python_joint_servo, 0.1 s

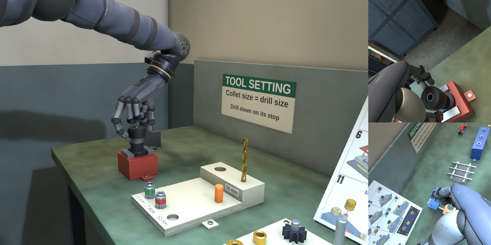R joints 133 58 -99 131 -97 98 -10, 470 -227 1219, 65 38 -66, 18 -92 -35, 96, tips 15 -12 123, 21 106 124, 4 106 125, -13 107 122, -28 104 102. L joints 108 47 -139 52 119 -107 172, 487 522 971, 1 -2 -100, 100 -2 1, 49, tips 15 -15 124, 24 -79 125, 6 -79 125, -10 -40 66, -21 -40 59. Torso joints 700. Camera 172 -138 1169, 55 80 -24, 82 -57 1
right.servo_j([2.326, 1.010, -1.723, 2.295, -1.696, 1.713, -0.179])
right.gripper.move(0.096)
right.move_thumb(0.015, -0.012, 0.123)
right.move_index(0.021, 0.106, 0.124)
right.move_middle(0.004, 0.106, 0.125)
right.move_ring(-0.013, 0.107, 0.122)
right.move_little(-0.028, 0.104, 0.102)
left.servo_j([1.883, 0.828, -2.432, 0.909, 2.082, -1.875, 3.000])
left.gripper.move(0.049)
left.move_thumb(0.015, -0.015, 0.124)
left.move_index(0.024, -0.079, 0.125)
left.move_middle(0.006, -0.079, 0.125)
left.move_ring(-0.010, -0.040, 0.066)
left.move_little(-0.021, -0.040, 0.059)
torso.move(0.700)

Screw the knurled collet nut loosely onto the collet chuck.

right.servo_j([2.326, 1.007, -1.723, 2.294, -1.695, 1.714, -0.178])
left.servo_j([1.906, 0.797, -2.538, 0.875, 2.189, -1.853, 3.009])
left.gripper.move(0.050)
